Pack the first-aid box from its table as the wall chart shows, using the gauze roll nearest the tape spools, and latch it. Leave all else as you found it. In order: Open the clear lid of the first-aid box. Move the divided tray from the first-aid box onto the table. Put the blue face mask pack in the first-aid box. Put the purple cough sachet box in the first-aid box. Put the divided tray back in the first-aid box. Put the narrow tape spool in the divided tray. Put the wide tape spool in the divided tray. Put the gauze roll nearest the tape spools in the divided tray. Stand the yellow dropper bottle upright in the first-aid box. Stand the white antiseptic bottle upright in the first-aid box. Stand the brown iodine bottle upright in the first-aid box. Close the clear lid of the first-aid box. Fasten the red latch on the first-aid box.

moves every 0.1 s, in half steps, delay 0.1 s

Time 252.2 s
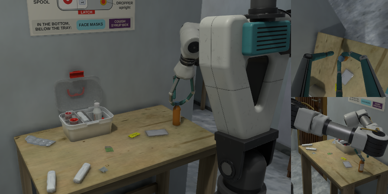C520 R538617548489592536527538412029t500471700i515507702m485507702e632551543

hold
hold
hold
R500500498502498498500i497500499m503500499
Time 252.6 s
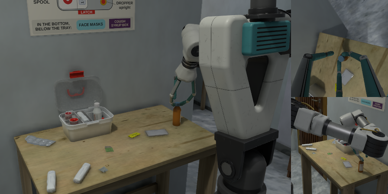C520 R538617547487591540526542413029t500471700i515506702m485507702e632551543

R500500498502496498500i500501500m500500501
Rt500499500i501501500m499501500
Rt500498500i501501500m499501500
Rt500497500i502501500m498502499
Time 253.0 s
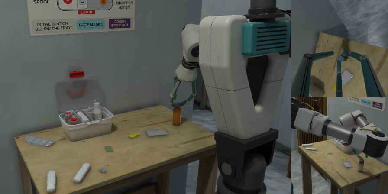C520 R538618547487590541528543414030t500471700i516507702m484507702e632551543

Rt500497500i502502500m497502500
R498498498496502500500t500496500i506505499m493505499
R498496498490504499500t500498500i507506499m493505499
R498496500480502494500t500501499i505504498
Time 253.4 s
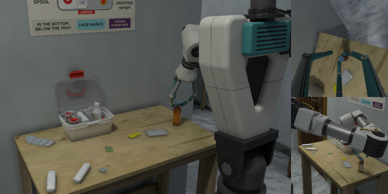C520 R538618547488591539528541413042t500466700i521511701m479512701e632551543

R498496500473502491500t500504500m499501499
R498498502465500489500t500504500i500501499
R498498502461500488500t500504500i499500500
R498498502461500488500t500504500
